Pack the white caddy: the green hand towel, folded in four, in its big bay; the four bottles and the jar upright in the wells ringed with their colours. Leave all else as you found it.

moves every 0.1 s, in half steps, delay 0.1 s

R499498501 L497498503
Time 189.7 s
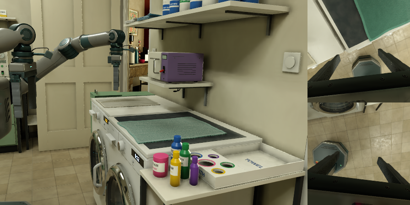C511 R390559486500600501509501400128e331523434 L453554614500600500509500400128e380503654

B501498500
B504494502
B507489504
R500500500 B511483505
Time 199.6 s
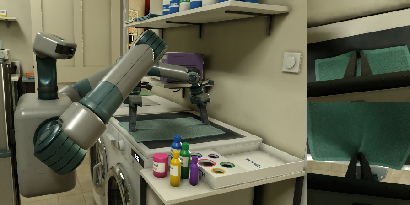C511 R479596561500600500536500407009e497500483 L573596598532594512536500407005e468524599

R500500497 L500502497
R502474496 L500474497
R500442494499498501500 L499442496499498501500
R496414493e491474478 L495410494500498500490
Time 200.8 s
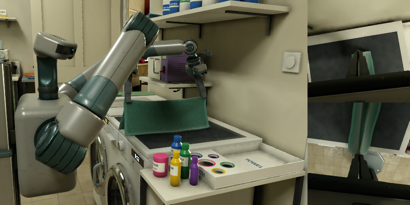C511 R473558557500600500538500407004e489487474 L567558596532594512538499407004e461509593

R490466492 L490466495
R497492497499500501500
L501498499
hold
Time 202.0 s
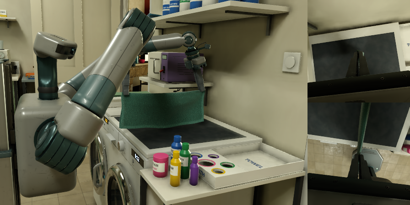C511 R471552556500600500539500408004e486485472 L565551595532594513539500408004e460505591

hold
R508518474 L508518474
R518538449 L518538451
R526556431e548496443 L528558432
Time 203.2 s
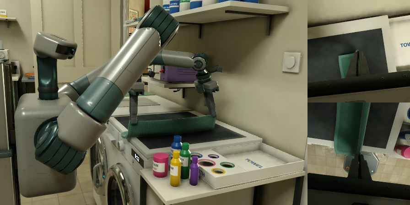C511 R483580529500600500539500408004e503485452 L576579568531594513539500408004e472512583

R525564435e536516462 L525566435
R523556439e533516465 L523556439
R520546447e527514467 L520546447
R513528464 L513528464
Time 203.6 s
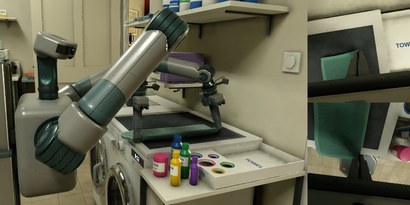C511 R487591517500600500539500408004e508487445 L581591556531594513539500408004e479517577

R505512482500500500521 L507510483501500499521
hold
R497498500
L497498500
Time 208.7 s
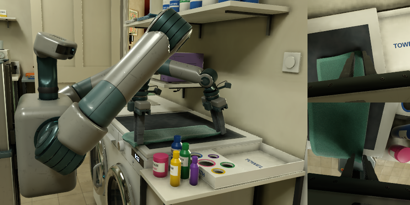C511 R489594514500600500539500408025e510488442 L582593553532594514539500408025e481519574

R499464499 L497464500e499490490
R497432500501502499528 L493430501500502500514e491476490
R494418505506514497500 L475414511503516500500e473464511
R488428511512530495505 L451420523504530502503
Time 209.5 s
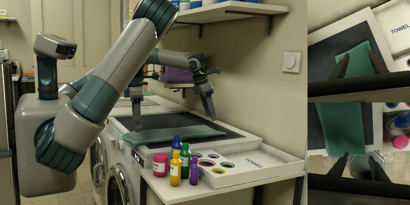C511 R486580518507599511510510401067e500479435 L569578561534594508510505401063e469510585

R483502520526562490500e439468510 L401490552511564503500
R485502519526564490504e458480516 L401494552511564503504
R486502521527564489500e465486524 L401494552512564505500
R485502519527564489505e463488531 L401492552511564506503
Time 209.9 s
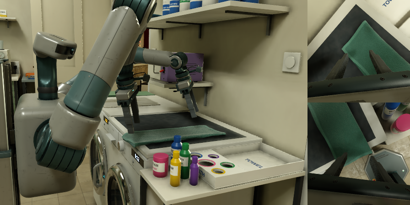C511 R484580522521595522469528409076e485471437 L550576572535594500465513407070e449511606

R484502518527564489500e464492538 L400492553511564506500
R484500518526564490504e468498545 L400492553511564503503
R485502516526564490500e475502553 L400494553511566503500
R485502516526564490505e481508560 L398492551511566503504
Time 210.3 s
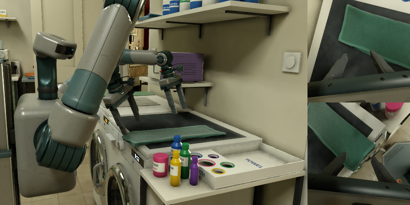C511 R481581525535590525443542430085e480470442 L534575580532595495435518426076e437515616

R486500515527564489500e488514567 L398492551512564505500
R485500513526560490500e495520569 L404492549512560505500
R491500508517542492500e500516551 L435494532508542503500
R496500501e502510526
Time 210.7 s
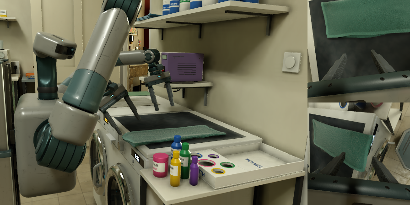C511 R479581528550584522425555463090e477471454 L516574590527596490412521457080e421522626

Re502504509 L493498501
hold
hold
hold
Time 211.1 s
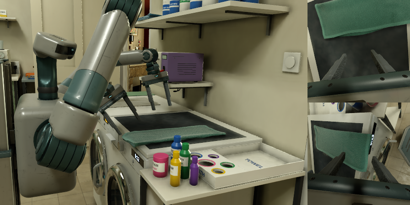C511 R479581528552583521424556468090e477473457 L515574591526596489410520462080e418523627

hold
R499498499 L499498499
R500498500 L500498500
hold
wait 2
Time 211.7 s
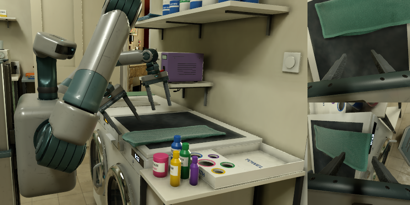C511 R478581529552583521424556467090e477473457 L515574591526596489410520462080e418523627

hold
R499536499e532526533
R497572500503500500500e537542561
R503598503e529548579
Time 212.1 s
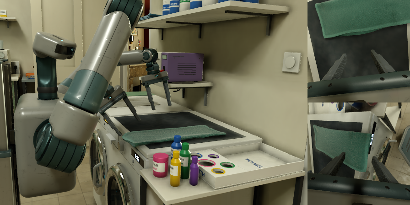C511 R478587529552583521424556468090e480476462 L514574591526596489410520462080e418523627

R510592508
R528566513 L497498497
R546534518
R551500518
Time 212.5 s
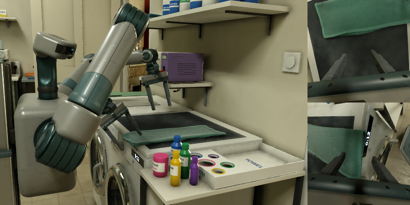C511 R482600531552583522424556468090e482481471 L514574591526596489410520462080e418523627

R542476513
R522456507e510488467
R506450500500500500480
R488468495
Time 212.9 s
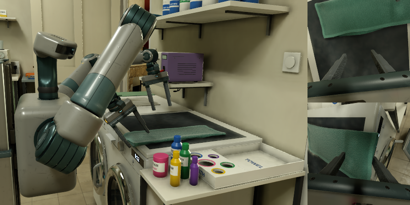C511 R488595533552583522424556468090e487481466 L515574591526596489410520462080e418523627

R476494489500500500460
R479508489499500499470
R489506494499500499460
hold
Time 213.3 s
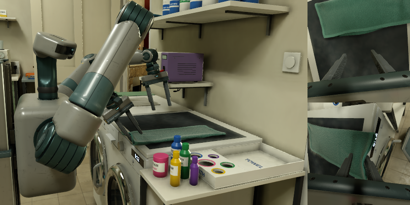C511 R485594532552583522424556468026e485480466 L514574591526596489410520462080e418523627

R497498497503502500489
hold
R500494497
R508470500500500503500
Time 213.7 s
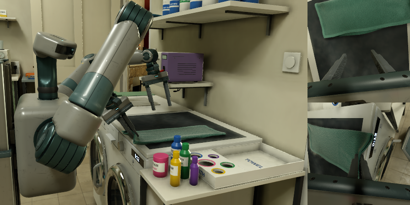C511 R485594532552583522424556469005e485480466 L515574591526596489410520462080e418523627

R515440505498500504500
R522420507497500506500
R528414510497500506500e524490446
R536414513497500506500
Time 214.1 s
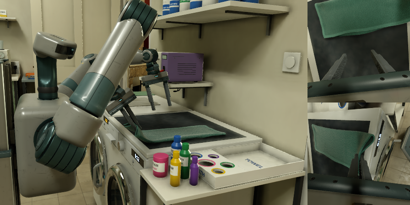C511 R488584533550584521422554468005e488479460 L515574591526596489410520462080e418523627

R543416518497500506500
R555422523497500506500
R565428525498500504500
R572432526498500504500
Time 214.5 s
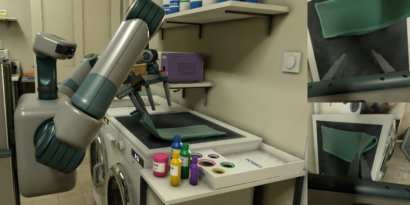C511 R497570537546586519420550467005e493479452 L514574591526596489410520462080e418523627

R569436526498500504500
R549456518
hold
hold
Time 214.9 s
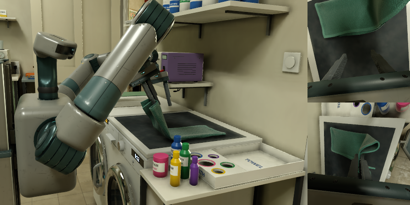C511 R508560542544588518419548466005e499482449 L515574591526596489410520462080e418523627

hold
hold
R500498497
Re499500501
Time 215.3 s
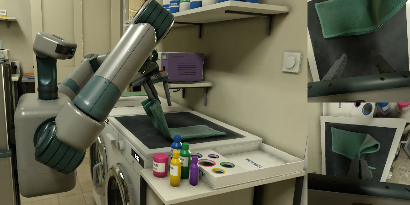C511 R508560542545588518419548466005e499482449 L514574591526596489410520462080e418523627

hold
hold
R536490513498500504500
R575484532
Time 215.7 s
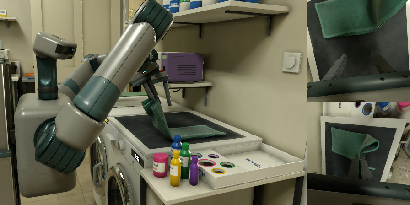C511 R508560542545588518419548466005e499481449 L514574591526596489410520462080e418523627

R605482542498500507500
R611488545500500506500e542544532
R607498544498500504500
R603510542498500504500
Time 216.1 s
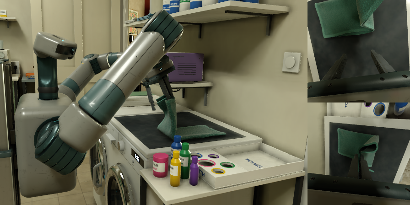C511 R526557549540590517417544466005e506488453 L515575591526596489410520462080e418523627

R597528542
R596544537500500503500
R589558536500500503500
R583562533500500503500
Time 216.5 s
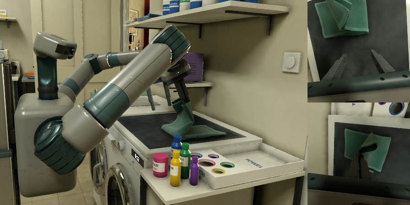C511 R544563557538591516416541465005e513498460 L515574591526596489410520462080e418523627

R576564531500500503500
R571564530500498503500
R562564524
R556562520499500501500
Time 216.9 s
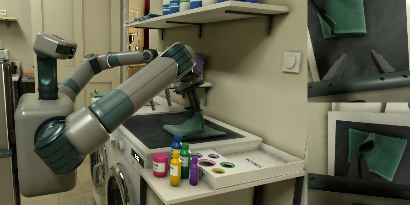C511 R560577564536592515415539464005e520512469 L515574591526596489410520462080e418523627

R543560515
R535556515
R532554512
R528552510e507542520
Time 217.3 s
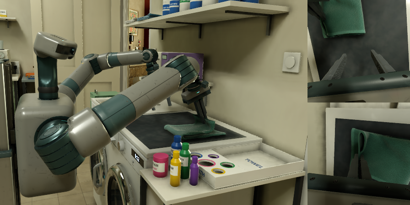C511 R566586566536592514415538464005e521519473 L515574591526596489410520462080e418523627

R519536507e502528514
R508516503501500499525
hold
hold
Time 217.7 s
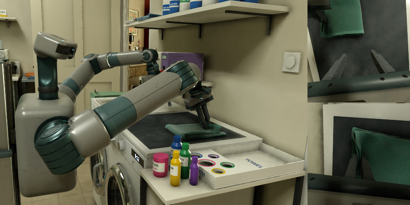C511 R570592568536592515415539465027e522524476 L515574591526596489410520462080e418523627

hold
R496496496501500501519
R492468494
R482440489500498503518 L500498494
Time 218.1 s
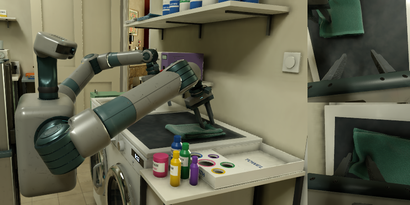C511 R570591568536592515415539465048e522523476 L515574591526596489410520462080e418523627

R471420477500498506500 L508500485501500501500
R458422460500498508506 L516504470
R442452439502498514500 L531512451504500502500
R430482423503498519504 L542518436504500502500e562480471
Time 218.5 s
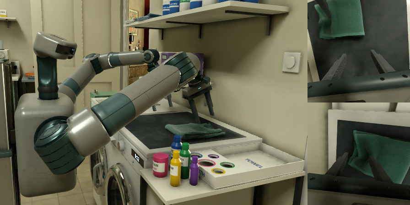C511 R564579564533593516414536464071e521517472 L516575588525596490410520462080e420523626

R422506411505496520500 L549520426506500503500e571476463
R420514408504496523505 L551522422504500502500e576478459
R417518408504496523500 L549522423506498500500
R419518414503496524500e524494411 L546520429506498500500
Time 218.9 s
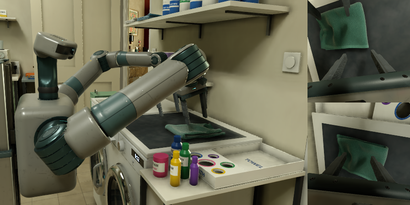C511 R549580547520596520411526463080e527510449 L526580574524597493409520462080e435518618

R444512440e516498440 L532514449
R471504467
hold
hold
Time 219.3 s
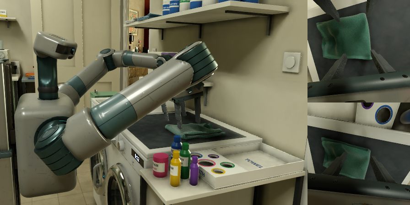C511 R543581539513597521410520462080e529509441 L531582568523597495410520462080e441516614

R497500500
R497502497 L497500497
R493518495 L493516495
R488536495 L490534495
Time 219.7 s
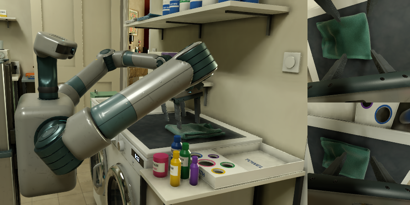C511 R542582539513597520410520462080e529509441 L531582568524597495410520462080e441516615

R486548496 L488546495
R489548497 L490546495
R493542495 L493542495
R496536496 L496538498e507516505
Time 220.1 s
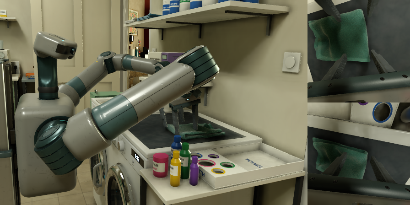C511 R540591539513597520410520462080e531512441 L529591567524597495410520462080e441520617

R497524497 L499524499
R497510497501500501480 L499510499500500500480
hold
R500498497500500500471 L497498497500500500464
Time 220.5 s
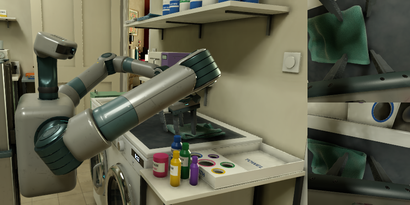C511 R540594539512597521410520462060e532514441 L529594568524597495410520462062e442521617

hold
R499498499500500500490 L499498499500500500490
R499498499500500500490 L499498499500500500490
R499500499500502500490 L499498499500502500490
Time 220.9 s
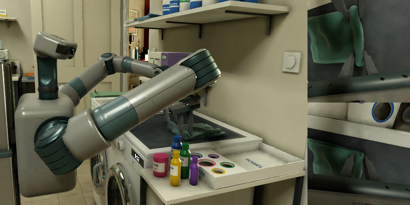C511 R540594539512597520410520462030e532514441 L529594567524597495410520462030e442521617

R499500499500502500490 L499498499500502500490
R499500499500502500490 L499498499500502500490
R497500497500502500490 L499500499500502500490
R500496497500502500492 L501496499501502501493
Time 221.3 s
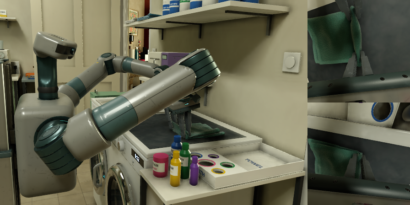C511 R540594539513597521409520463015e532514441 L529594567524597494409520463013e441521617

R508470500501500499492 L507470502501500499493
R520440504502498496494 L515438505503498494495
R529414509503498492494e481472503 L526412511503498492495e498468483
R538404512503498489494e477468507 L536404513505498490495e503464476
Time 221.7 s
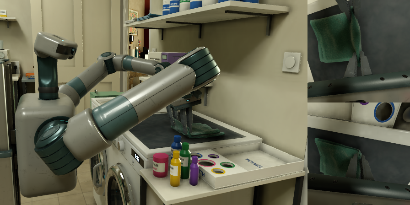C511 R542588540514597521410521463011e531513441 L531588568525597495410522463010e441520617

R550404520505500488500 L549404518506498489500e511466474
R562406524505500485500 L561404523508498485500e516472472
R574406528508500482500 L572406529508500482500e520476471
R579406531508500479500 L578406532508500479500e524478470
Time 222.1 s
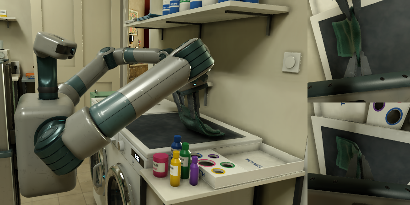C511 R553569544522594524412530463011e526506444 L542569573533594498412530464010e443513611

R582406531508500479500 L580406532508500479500e527480467
R582406531508500479500 L580406532509498481500e532480463
R582408531508500479500 L582406534509498481500e536484462
R578412529508500479500 L576410531509500481500e536486462
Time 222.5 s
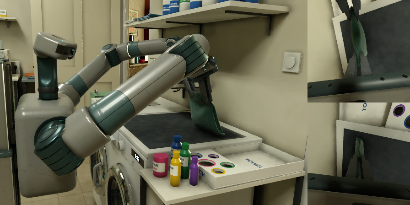C511 R566555550531591528415540464011e524505448 L554555578542591502415540465010e447510607

R553438520507500483500 L551438521508500485500
L525468510
R506488500
hold
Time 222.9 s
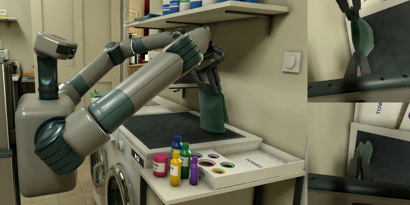C511 R575545553538587531419547466011e521504454 L563545582549587505419547466010e451507601

hold
hold
hold
hold
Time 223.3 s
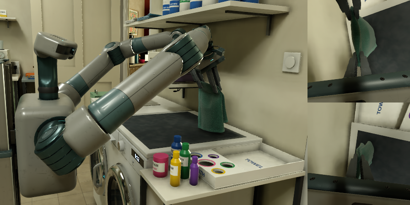C511 R575545553538587531419547466011e521504454 L563545582549587505419547466010e451507601

R505498493 L503498494
R531500472502500496500 L530498473503500494500
R562500447503500492500 L561500448503500492500
R586502428506500489500 L586500428505500488500e568502438
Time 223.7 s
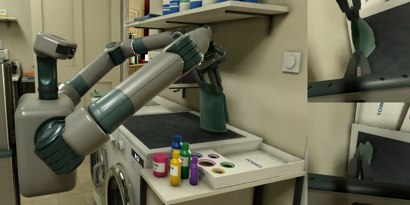C511 R578545551539587531419548466011e522504453 L566545580550587505419548467010e452507601

R593500421506500489500 L592502423505500488500e573504429
R592502423505500488500 L590498424506500486500e572506424
R589500425505502488500 L589498428506500486500e572512422
R589500425505502488500 L590498427506500486500e572516416
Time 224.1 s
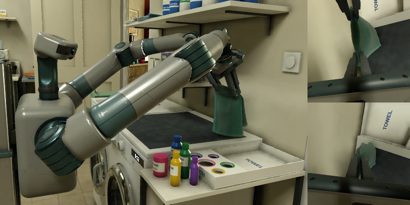C511 R594546538544583534423554467011e527507441 L582546566555583507422554468010e464508589

R590500427505500488500 L590500427506500486500e571522412
R592500425505500488500 L590500427506500486500e571528406
R590500427505500488500 L590500427506498486500e570534399
R590500427505502488500 L590498427505498485500e572540389
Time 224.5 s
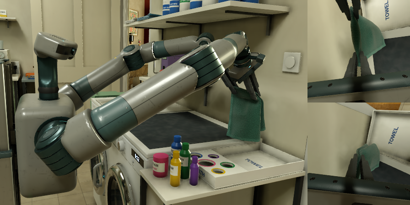C511 R611546525549579537426560469011e532511432 L599546553560579510426560470010e477511573

R587500427504502486500 L589502428505500488500e569552376
R583510431505500488500 L584510432505500488500e565562369
R575524437503500489500 L577522439505500488500
R558544453503500492500 L558544453
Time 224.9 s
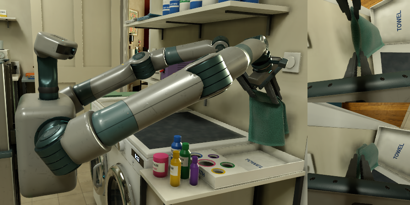C511 R627548512554575538430565471011e535516424 L615548540565575511430565471010e489518552

R537562469 L535562471
R511574482499500499500 L512574484501500499500
R492578485497500503500 L492578488498500504500
R471576483494500511500 L471576483494500511500
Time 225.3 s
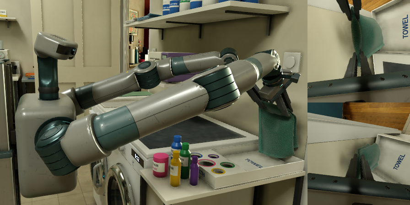C511 R633561506555574538431566471011e539524417 L621561534566574513431566471010e494528544

R454572476492500518500 L452574476492500518500e500508530
R440568473490500525500 L439570474489500524500
R435566473489500526500 L432566472489500526500
R432566472487500528500e502510490 L431566474487500528500
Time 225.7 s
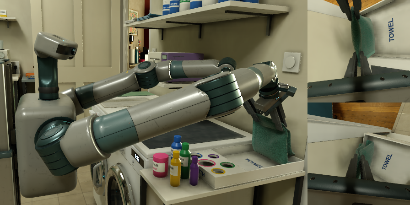C511 R626573502547581535424557469011e540526413 L614573530558581509425558468010e494528549

R433568471487500528500 L431568471489500529500
R432566470489500529500 L432568472489500529500
R432564470489500529500 L431566471489500529500
R433564471489500529500 L432564472489500529500
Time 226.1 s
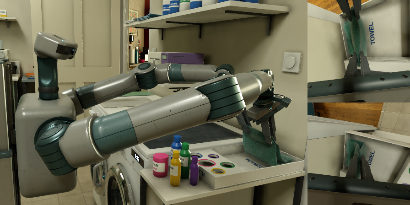C511 R614585497533590529416542465011e540528410 L603585525544590503416542465010e493530554

R438562473487500528500 L435562475489500526500e508526509
R440560476489500526500 L439560477489500526500e507526505
R445556477489500524500 L445556477489500524500
R447552477489500521500 L447554477490500522500
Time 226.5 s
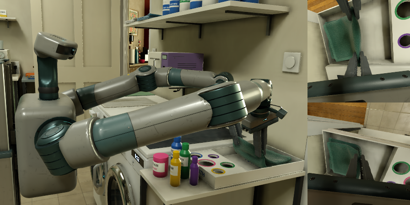C511 R604597492518596523411526463010e541531408 L592596520530595497411526463010e494533557

R452550479492500518500 L453550481492500518500
R467534487494500514500 L465534488495500512500
hold
hold
